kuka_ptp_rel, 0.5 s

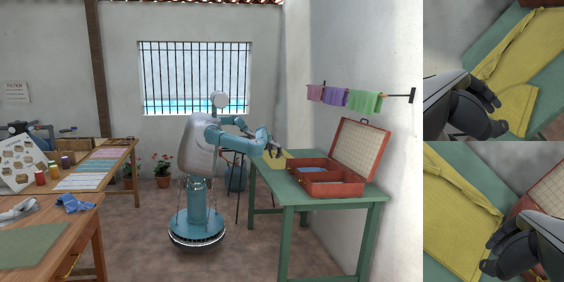R joints 98 41 -77 118 52 -87 71, 564 -141 86, 0 0 -100, 100 3 0, 19, tips 15 31 124, 21 64 125, 4 64 125. L joints 98 46 -78 141 53 -101 91, 460 148 85, 0 0 -100, -100 -4 0, 23, tips 15 -28 124, 21 -65 125, 4 -66 125. Torso joints 153. Base. Camera 44 -1812 682, 4 96 -27, 100 -4 0

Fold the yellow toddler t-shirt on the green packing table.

R: PTP_REL {A1 -5.49, A2 0.87, A3 -2.56, A4 0.17, A5 -6.32, A6 3.95, A7 0.95}
R: GRIP(19.7)
R: SET_thumb({thumb_x 0.1, thumb_y 0.1, thumb_z 0.0})
R: SET_index({index_x 0.0, index_y 1.4, index_z 0.0})
R: SET_middle({middle_x 0.0, middle_y 0.2, middle_z 1.0})
L: PTP_REL {A1 -6.15, A2 1.21, A3 -4.70, A4 -1.05, A5 -9.66, A6 3.93, A7 -0.27}
L: GRIP(4.1)
L: SET_thumb({thumb_x 0.7, thumb_y -12.7, thumb_z -3.6})
L: SET_index({index_x 0.0, index_y 9.1, index_z -2.3})
L: SET_middle({middle_x 0.0, middle_y 3.6, middle_z -0.5})
